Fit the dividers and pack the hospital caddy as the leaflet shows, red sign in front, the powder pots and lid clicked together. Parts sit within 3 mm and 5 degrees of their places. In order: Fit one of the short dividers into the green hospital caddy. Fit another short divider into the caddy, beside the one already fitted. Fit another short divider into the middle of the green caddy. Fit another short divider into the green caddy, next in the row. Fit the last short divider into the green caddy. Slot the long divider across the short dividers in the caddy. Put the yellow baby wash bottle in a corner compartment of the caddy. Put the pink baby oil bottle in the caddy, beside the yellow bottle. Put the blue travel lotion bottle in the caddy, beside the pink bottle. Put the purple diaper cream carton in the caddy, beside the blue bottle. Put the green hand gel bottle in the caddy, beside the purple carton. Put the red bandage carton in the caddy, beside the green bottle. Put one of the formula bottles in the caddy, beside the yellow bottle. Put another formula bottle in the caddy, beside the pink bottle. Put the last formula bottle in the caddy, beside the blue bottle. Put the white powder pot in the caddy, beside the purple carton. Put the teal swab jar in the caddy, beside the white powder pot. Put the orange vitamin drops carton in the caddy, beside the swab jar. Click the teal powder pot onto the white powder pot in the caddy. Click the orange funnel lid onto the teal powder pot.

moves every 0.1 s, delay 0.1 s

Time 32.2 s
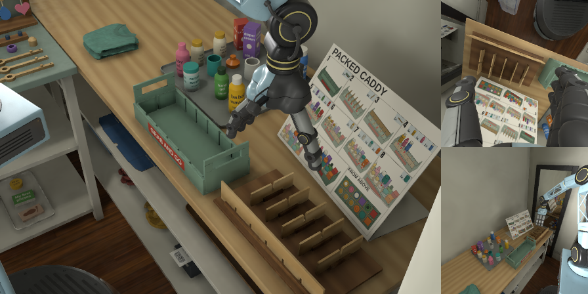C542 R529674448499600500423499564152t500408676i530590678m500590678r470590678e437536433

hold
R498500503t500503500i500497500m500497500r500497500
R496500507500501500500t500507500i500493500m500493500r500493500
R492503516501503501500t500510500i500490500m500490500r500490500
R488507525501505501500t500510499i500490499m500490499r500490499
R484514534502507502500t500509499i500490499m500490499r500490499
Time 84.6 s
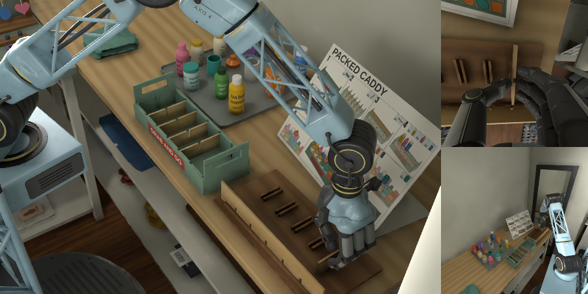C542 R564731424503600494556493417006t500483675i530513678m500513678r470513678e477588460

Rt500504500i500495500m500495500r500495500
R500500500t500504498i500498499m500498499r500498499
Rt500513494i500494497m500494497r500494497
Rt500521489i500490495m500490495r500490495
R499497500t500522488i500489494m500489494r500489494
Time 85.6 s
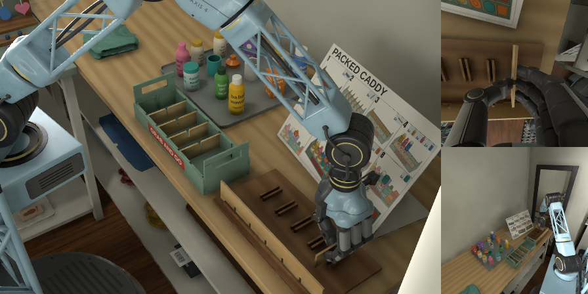C542 R562726427504600494556493417000t500487675i530509678m500509678r470509678e474584462

R466459536
R464458538499500501500e456463520
R463458539
R462459541499500501500
R460465543499500502500
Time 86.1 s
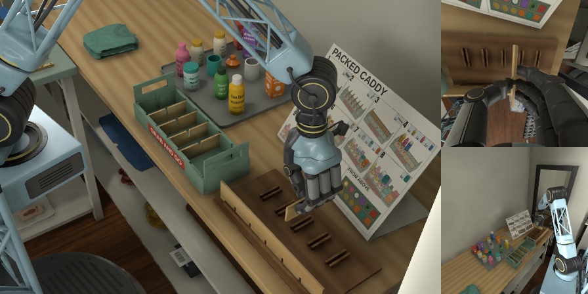C542 R546706444504600492556491417000t500487675i530509678m500509678r470509678e453566472

R457474546499500502500
R455484548499500502500
R453492549499500501500
R453498550498500501500
R453501551
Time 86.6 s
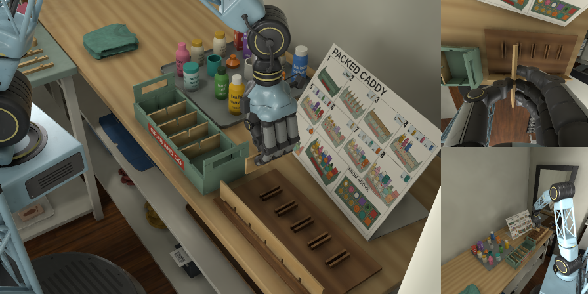C542 R524694467504599490556489418000t500487675i530509678m500509678r470509678e430554481

R453502551499500502500
R453503549499500502500
R458515545
R465532538499500501500
R475544527
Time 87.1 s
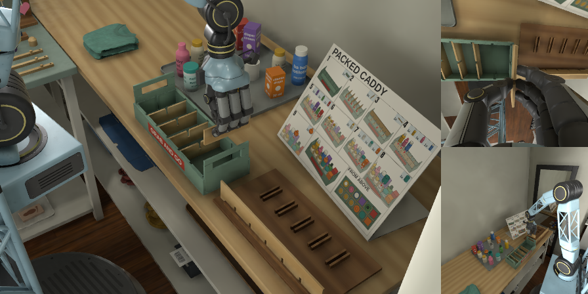C542 R501696492503599487556487418000t500487675i530509678m500509678r470509678e415549486

R484545518e525510516
R490535510
R495524504
R498513501
hold
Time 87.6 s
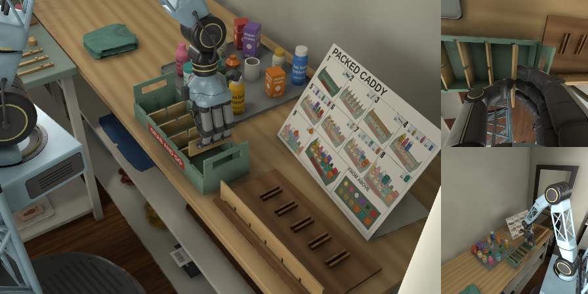C542 R493715501502599486556487418000t500487675i530509678m500509678r470509678e425553493

R501501500
hold
hold
hold
hold
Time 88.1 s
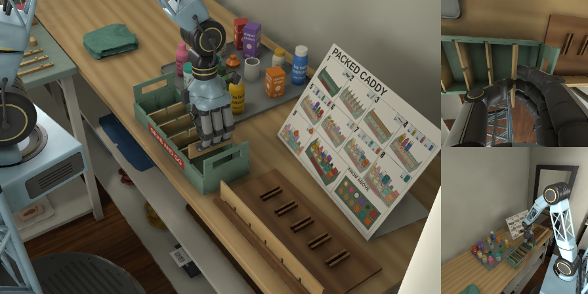C542 R493717501502599486556487418000t500487675i530509678m500509678r470509678e426554494

R500501500
R500503499
R501505499500500501500
R501505499
R501505500
R500505500
